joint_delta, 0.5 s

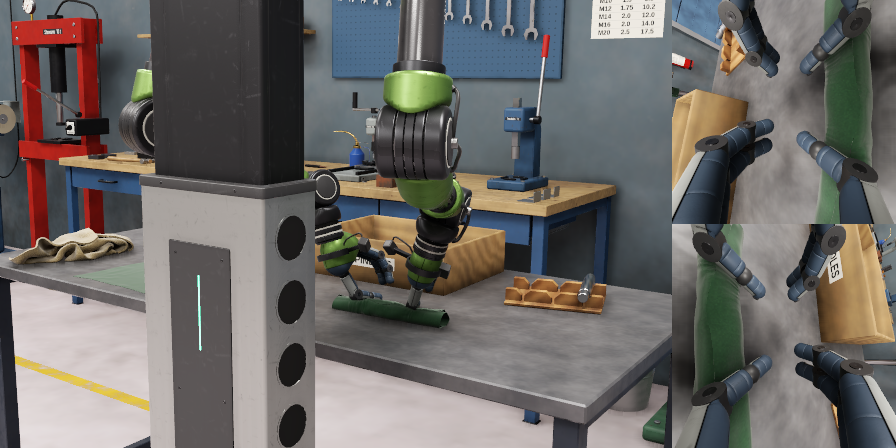R joints -21 -22 96 19 -69 -4, 366 -45 45, 61 45 -66, 73 3 69, 24, tips 0 -22 146, 12 20 147, -12 19 147. L joints -24 -23 97 18 -66 3, 361 46 44, 64 -40 -66, -72 -3 -69, 25, tips 0 23 146, 12 -19 147, -12 -20 146. Torso joints 840. Base. Camera -1011 -862 458, 79 59 -17, 60 -80 0

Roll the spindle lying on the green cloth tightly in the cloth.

R500498503498505498505t500494500i500500500m500500500 L499498506498501502503t500503500i500500500m500500501 B500500500
